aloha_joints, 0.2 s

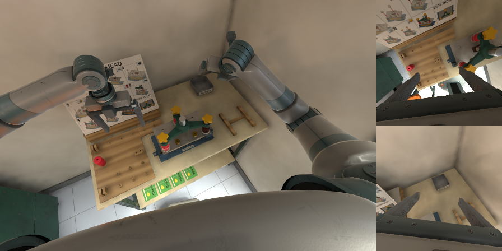R joints 40 35 -36 123 28 -101 66, 658 -246 321, 62 -3 -78, -27 -95 -18, 128. L joints 65 39 -71 123 75 -102 78, 494 170 274, 0 0 -100, 0 -100 0, 128. Torso joints 944. Base. Camera 124 -14 805, 52 -10 -85, -20 -98 0
[1.137, 0.689, -1.241, 2.141, 1.310, -1.781, 1.369, 1.00, 0.699, 0.616, -0.632, 2.146, 0.482, -1.768, 1.144, 1.00, 0.944, 0.000, 0.000, 0.000]

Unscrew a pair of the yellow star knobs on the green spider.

[1.137, 0.689, -1.241, 2.141, 1.310, -1.781, 1.369, 1.00, 0.706, 0.636, -0.646, 2.158, 0.508, -1.767, 1.176, 1.00, 0.944, 0.000, 0.000, 0.000]
